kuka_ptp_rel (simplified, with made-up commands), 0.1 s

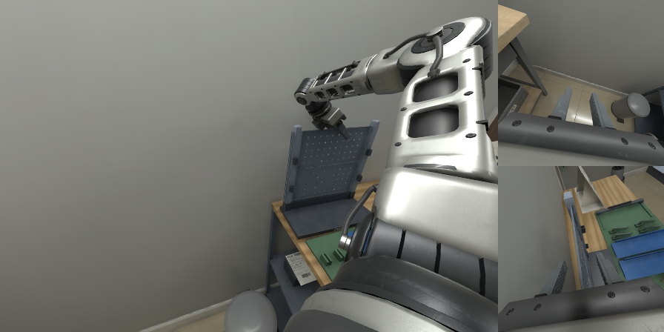R joints -5 126 -21 77 84 -89 -73, 250 -723 345, -42 -62 -66, -83 56 0, 55. L joints -24 43 35 119 -106 67 -28, 392 393 124, 67 -32 -67, -43 -90 0, 35. Torso joints 469. Base. Head -48 28. Camera 101 -68 520, 59 -66 -47, -74 -67 0

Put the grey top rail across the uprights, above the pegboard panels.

R: PTP_REL {A1 0.32, A2 0.77, A3 0.65, A4 -0.90, A5 0.43, A6 -0.90, A7 -1.43}
